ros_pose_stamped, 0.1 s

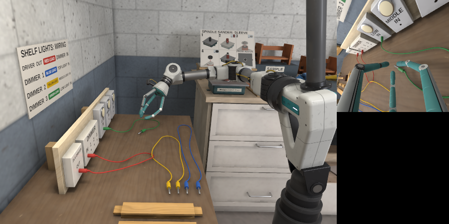R 644 -390 84, 51 54 -67, -46 -48 -75, 26, tips 0 -19 199, 17 10 200, -17 9 200. Base. Camera 542 757 529, -2 -94 -35, -100 1 3
pose: {position: {x: 0.6437, y: -0.3897, z: 0.0838}, orientation: {x: -0.847, y: 0.339, z: -0.150, w: 0.380}}
gripper: {position: 0.0260}
thumb: {thumb_x: 0.0000, thumb_y: -0.0195, thumb_z: 0.1994}
index: {index_x: 0.0171, index_y: 0.0095, index_z: 0.1997}
middle: {middle_x: -0.0167, middle_y: 0.0094, middle_z: 0.1997}
base: {forward: 0.0000, left: 0.0000, turn_left: 0.000}

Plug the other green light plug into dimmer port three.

pose: {position: {x: 0.6207, y: -0.4088, z: 0.0641}, orientation: {x: -0.872, y: 0.268, z: -0.118, w: 0.392}}
thumb: {thumb_x: 0.0000, thumb_y: -0.0196, thumb_z: 0.1996}
index: {index_x: 0.0174, index_y: 0.0099, index_z: 0.1996}
middle: {middle_x: -0.0170, middle_y: 0.0093, middle_z: 0.1996}
base: {forward: 0.0001, left: -0.0001, turn_left: 0.000}
